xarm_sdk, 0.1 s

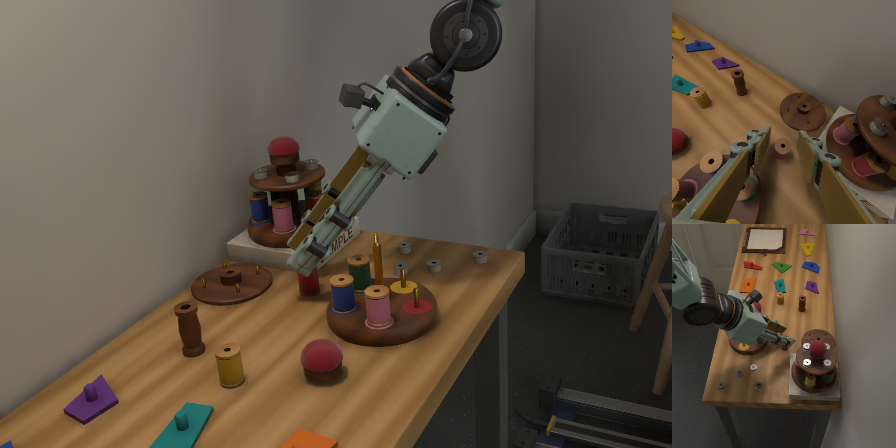R 736 -695 69, 35 -55 -76, -84 -54 0, 48. Camera 1490 -179 487, -78 -48 -39, -49 87 -9
arm.set_servo_cartesian([736.3, -695.2, 68.6, 179.8, -40.7, -57.4])
arm.set_gripper_position(231)

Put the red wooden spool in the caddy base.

arm.set_servo_cartesian([736.2, -695.1, 54.0, 179.8, -40.8, -57.4])
